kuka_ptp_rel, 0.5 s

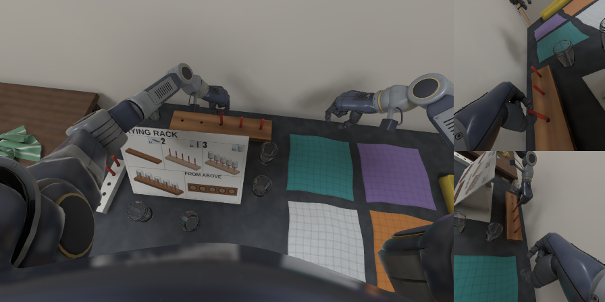R joints 72 69 -91 83 97 -60 -52, 494 -301 252, 0 -1 -100, 57 82 0, 14, tips 15 26 124, 15 68 126, 6 44 74, -10 40 66, -21 39 59. L joints 22 54 -74 42 93 -53 -72, 590 80 122, 3 -4 -100, -28 96 -5, 1, tips 15 -36 125, 16 -58 126, 7 -44 68, -10 -41 61, -22 -40 55. Torso joints 761. Base. Head 6 64. Camera 96 5 800, 43 4 -90, 10 -99 0

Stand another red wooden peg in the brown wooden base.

R: PTP_REL {A1 -0.02, A2 -0.01, A3 0.01, A4 -0.05, A5 0.01, A6 -0.01, A7 -0.03}
L: PTP_REL {A1 0.49, A2 -0.27, A3 0.10, A4 0.05, A5 -0.10, A6 -0.17, A7 -0.48}
L: GRIP(0.1)
